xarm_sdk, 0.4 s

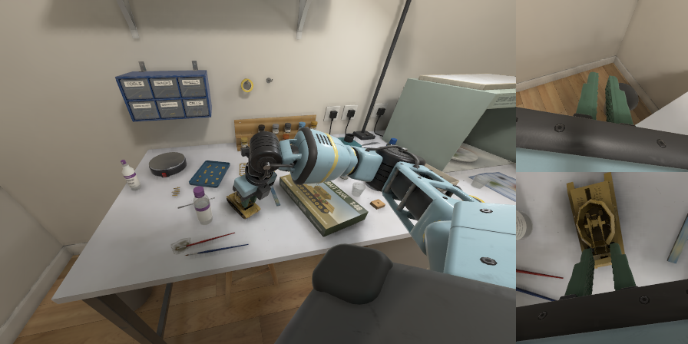R 521 -330 56, 32 -2 -95, -9 -100 0, 22. L 581 244 182, 86 30 -42, 33 -94 0, 11. Base. Head -45 35. Camera 214 -62 448, 58 -58 -57, -71 -71 0
right.set_servo_cartesian([520.8, -329.7, 56.0, -179.7, -18.7, -5.0])
right.set_gripper_position(166)
left.set_servo_cartesian([580.9, 244.3, 181.6, 179.6, -65.4, 19.8])
left.set_gripper_position(88)
base.move(0.0, 0.0, 0.0)
head.move(-45.0, 35.0)

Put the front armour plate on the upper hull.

right.set_servo_cartesian([506.9, -328.3, 83.4, -179.7, -18.7, -5.0])
head.move(-44.9, 35.0)
